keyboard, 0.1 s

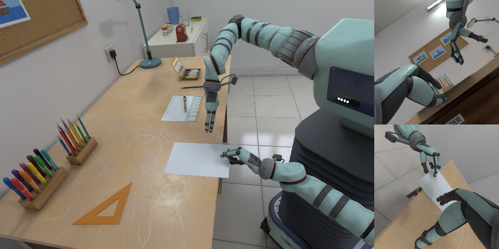R 32 489 646, -9 99 12, -25 9 -97, 81, tips 13 -10 103, 18 89 104, 3 90 105. L 64 534 492, -77 48 41, 49 87 -10, 7, tips 13 -25 105, 13 -53 106, 5 -37 62. Camera 1294, -8 61 79, 99 12 0

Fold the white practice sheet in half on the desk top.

L> x7 thumb 0 -1 0 index 0 2 0
